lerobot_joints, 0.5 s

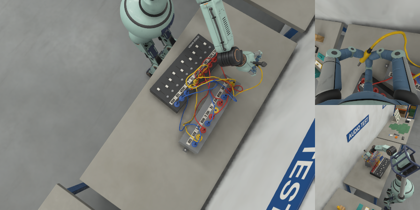R joints 25 24 92 60 56 48, 593 -87 1088, 51 51 -69, -11 -76 -64, 8, tips 0 -17 132, 9 7 129, -3 6 131. Torso joints 277. Base. Camera 433 -694 2143, -11 17 -98, 84 54 0
{"j1.pos": 24.8, "j2.pos": 24.3, "j3.pos": 92.1, "j4.pos": 60.3, "j5.pos": 55.6, "j6.pos": 47.8, "grip.pos": 5, "thumb_x.pos": 0.0, "thumb_y.pos": -17.1, "thumb_z.pos": 131.6, "index_x.pos": 9.2, "index_y.pos": 6.5, "index_z.pos": 129.5, "middle_x.pos": -3.5, "middle_y.pos": 6.2, "middle_z.pos": 130.9, "t1.pos": 276.8, "forward.pos": 0.0, "left.pos": 0.0, "turn_left.pos": 0.0}

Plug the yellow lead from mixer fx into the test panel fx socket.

{"j1.pos": 38.7, "j2.pos": 28.6, "j3.pos": 92.6, "j4.pos": 88.6, "j5.pos": 60.6, "j6.pos": -3.2, "grip.pos": 0, "thumb_x.pos": 0.0, "thumb_y.pos": -1.4, "thumb_z.pos": 121.0, "index_x.pos": -3.7, "index_y.pos": -2.5, "index_z.pos": 117.5, "middle_x.pos": 11.4, "middle_y.pos": -6.9, "middle_z.pos": 113.9, "t1.pos": 276.8, "forward.pos": 0.0, "left.pos": 0.0, "turn_left.pos": 0.0}
